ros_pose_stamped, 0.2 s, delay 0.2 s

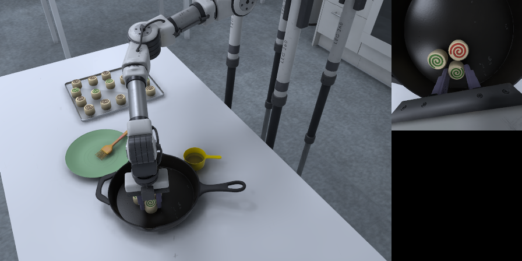R 750 352 781, 0 0 -100, -93 37 0, 36. Base. Camera 921 905 1590, -37 -63 -68, -87 50 0
pose: {position: {x: 0.7497, y: 0.3524, z: 0.7806}, orientation: {x: 0.563, y: -0.826, z: -0.002, w: 0.001}}
gripper: {position: 0.0360}
base: {forward: 0.0000, left: 0.0000, turn_left: 0.000}

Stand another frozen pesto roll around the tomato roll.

pose: {position: {x: 0.7506, y: 0.3519, z: 0.7806}, orientation: {x: 0.563, y: -0.826, z: -0.002, w: 0.001}}
gripper: {position: 0.0430}
